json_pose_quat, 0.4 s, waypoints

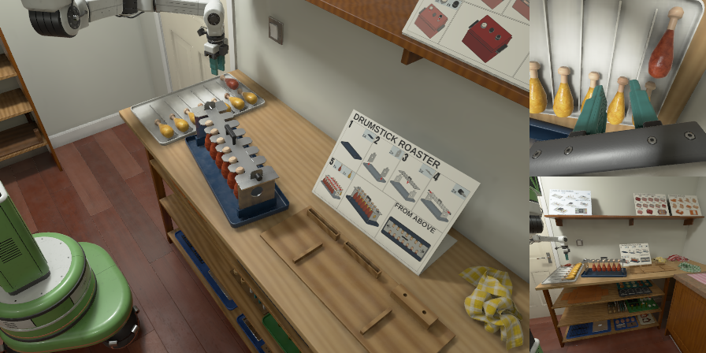R 868 -5 1033, -1 1 -100, 95 30 -1, 33. Base. Camera 24 -1334 1905, 46 56 -68, 77 -63 0
{"arm": {"position": [0.868, -0.005, 1.033], "rotation": [0.005, -0.592, -0.806, 0.000], "gripper": 0.033}, "base": [0.000, 0.000, 0.000]}

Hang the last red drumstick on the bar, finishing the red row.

{"arm": {"position": [0.955, 0.103, 0.960], "rotation": [0.001, -0.727, -0.686, -0.001]}}
